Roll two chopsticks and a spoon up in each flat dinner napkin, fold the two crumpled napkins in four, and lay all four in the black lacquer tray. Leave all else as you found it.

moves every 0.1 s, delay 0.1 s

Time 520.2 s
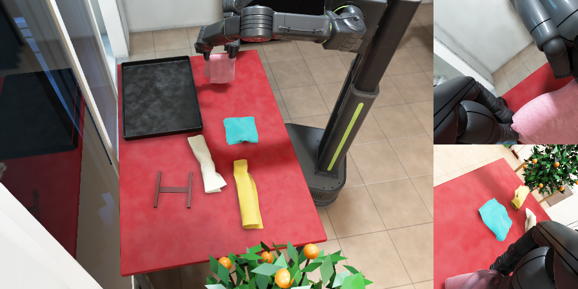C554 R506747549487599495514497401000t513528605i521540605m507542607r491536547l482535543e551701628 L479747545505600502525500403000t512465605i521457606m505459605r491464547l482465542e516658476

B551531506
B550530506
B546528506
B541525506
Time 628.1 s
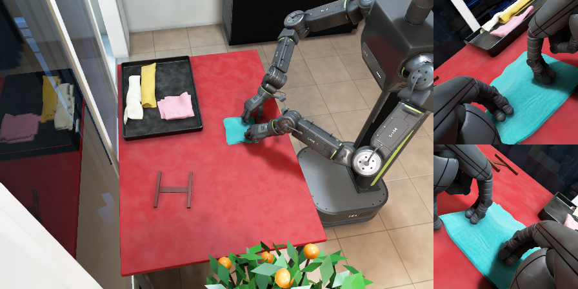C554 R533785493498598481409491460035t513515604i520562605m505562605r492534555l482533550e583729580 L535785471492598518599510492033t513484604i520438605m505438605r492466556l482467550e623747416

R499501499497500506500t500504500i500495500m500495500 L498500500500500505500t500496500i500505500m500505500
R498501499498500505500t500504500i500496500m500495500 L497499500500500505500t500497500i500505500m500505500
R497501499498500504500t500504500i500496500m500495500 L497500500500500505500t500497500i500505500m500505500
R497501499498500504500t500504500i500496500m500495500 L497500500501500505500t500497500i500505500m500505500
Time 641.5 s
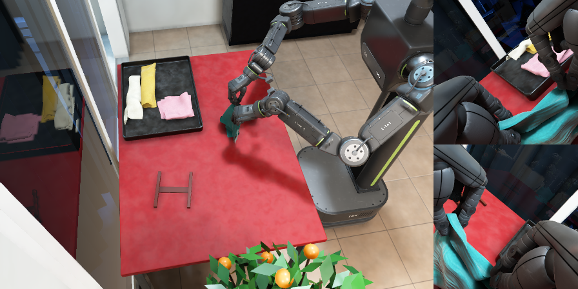C554 R513753490489597477408481464000t513531605i519536603m506539606r491536547l481535543e574714576 L515755469483597518598519495000t512470605i517456606m502459605r492464547l482465543e606735418

R496484499500500502500 L498485499
R498488500500500502500 L499489499
R499493500 L499493500501500501500
hold
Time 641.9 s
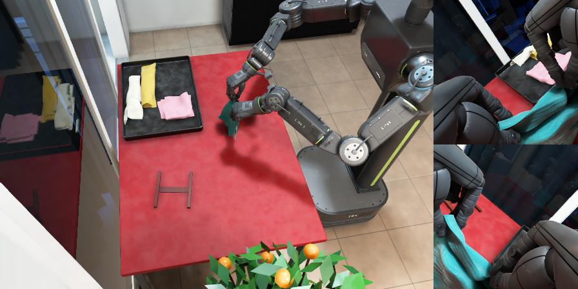C554 R511749490487596477409479464000t513531605i519536603m506539606r491536547l481535543e573712576 L514751469481596518598520495000t512470605i517456606m502459605r492464547l482465543e606733418

hold
hold
hold
hold
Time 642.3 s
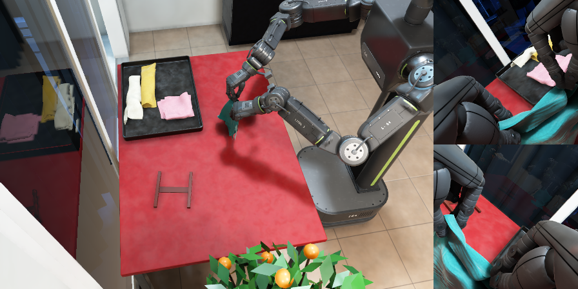C554 R511749490487596477409479464000t513531605i519536603m506539606r491536547l481535543e573712576 L514751469480596519598521495000t512470605i517456606m502459605r492464547l482465543e606733418

hold
R504499504500499500500 L505499504500499500500
R507498508 L509498508500498500500
R510497513500498500500 L513497513
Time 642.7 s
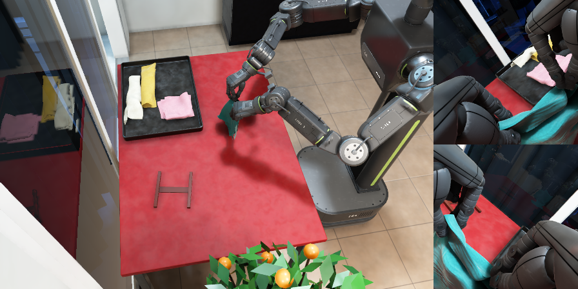C554 R512749491488596477409479464000t513531605i519536603m506539606r491536547l481535543e574712577 L515751470480596519598521496000t512470605i517456606m502459605r492464547l482465543e606734418

R512497515500497500500 L515497515499497500500
R513497517500497500500e506495520 L516497516
R513497516500497500500 L516497517500497500500
R513497516500497500500 L515496517500497500500
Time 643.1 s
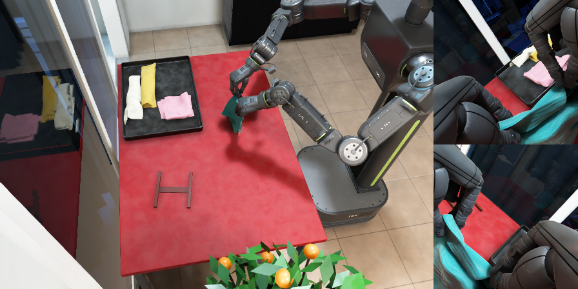C554 R516748496488596476410479461000t513531605i519536603m506539606r491536547l481535543e576711584 L520750475480596518598521499000t512470605i517456606m502459605r492464547l482465543e607736420

R513497516500496500500 L516497516500497500500
R513497517 L516497516500497500500
R512497516500497500500 L516497516500497500500
R513497516500497500500 L516497516500497500500
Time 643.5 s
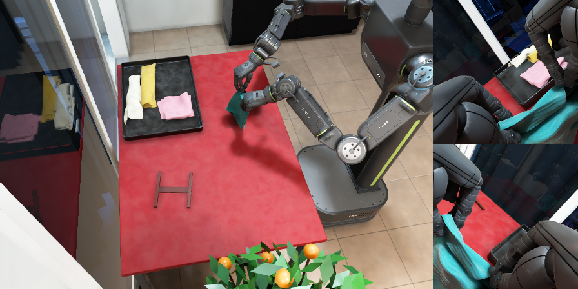C554 R520747502489596476412479458000t513531605i519536603m506539606r491536547l481535543e579710591 L525749481479596517598521503000t512470605i517455606m502459605r492464547l482465543e607738423

R512497515500497500500 L515497516500497500500
R511497515500497500500 L514497515500497500500
R510498513 L512497513e497500506
R509498510500498499500 L510497510500498500500e495494498
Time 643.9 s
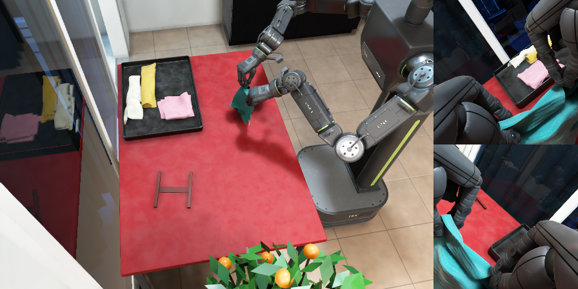C554 R524746507489596475413479455000t513531605i519536603m506539606r491536547l481535543e582709596 L529748486478596516598521506000t512470605i517455606m502459605r492464547l482465543e607740426

R506498507500498500500 L508498507e492488492
R504498503 Le493489492
hold
L502499500
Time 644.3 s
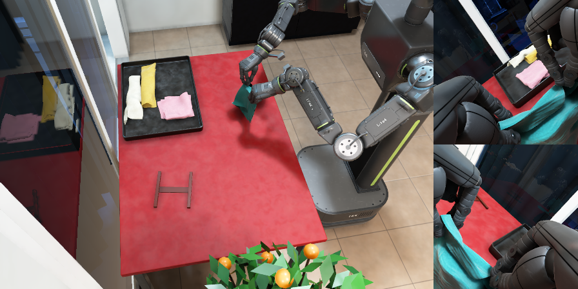C554 R525746509490596475414479453000t513531605i519536603m506539606r491536547l481535543e583708599 L531748488478596516597521507000t512470605i517455606m502459605r492464547l482465543e605736424

hold
hold
hold
hold
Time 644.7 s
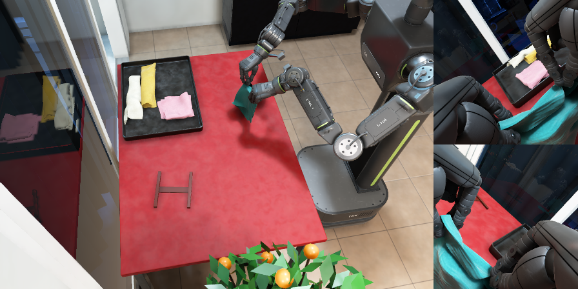C554 R525746509490596475414479453000t513531605i519536603m506539606r491536547l481535543e583708599 L531748488478596516597521507000t512470605i517455606m502459605r492464547l482465543e605736424

hold
B503498498
B510492494
B520483487
